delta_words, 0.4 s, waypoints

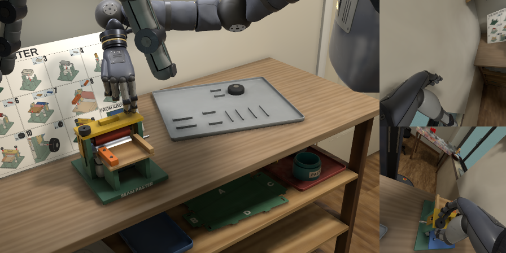R -166 465 965, 0 100 0, 22 0 -98, 29, tips 15 25 124, 23 68 126, 7 69 125, -10 40 66, -21 39 59. L -81 104 286, 0 100 0, 99 0 -12, 96, tips 15 12 123, 21 -106 124, 4 -106 125, -13 -107 122, -28 -104 102. Base. Camera 619, -2 48 88, 100 4 0

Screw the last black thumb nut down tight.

R right 0 cw 3 close 12t500505500i500493500m500495500r500500500l500500499 L right 0 B500500500
